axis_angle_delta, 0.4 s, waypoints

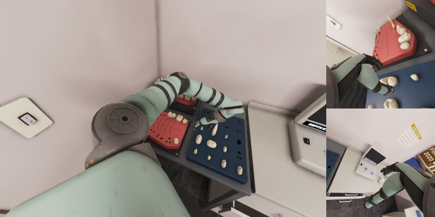R 429 -173 624, 0 0 -100, 100 0 0, 81, tips 13 -10 103, 18 89 104, 3 90 105. L 429 285 75, 0 0 -100, 88 -48 0, 59, tips 13 -3 104, 20 -75 105, 5 -75 105. Base. Head 58 44. Camera 37 71 608, 38 62 -69, 85 -52 0

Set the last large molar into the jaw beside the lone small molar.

right position: 0.0 0.0 0.0
left position: 1.6 -7.0 -2.5; rotation: -0.01 -0.01 -1.00 25.0; thumb: 0.0 0.0 0.0; index: 0.0 -0.1 0.0; middle: 0.0 0.0 0.0
base: 0.0 0.0 0.0
